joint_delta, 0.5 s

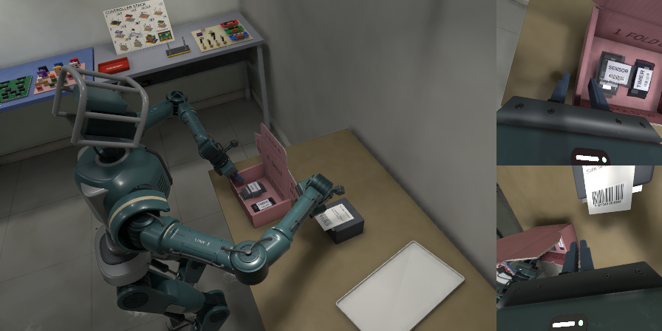R joints 86 52 -85 80 112 -78 26, 532 -233 151, 1 48 -88, 0 -88 -48, 6. L joints 80 38 -100 124 47 -82 92, 425 110 58, 45 1 -89, 0 -100 -1, 36. Torso joints 366. Base. Camera 135 -969 1113, 22 71 -67, 91 -40 -12

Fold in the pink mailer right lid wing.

R475413511411539538476494 L475488470471438527514464 B500500500
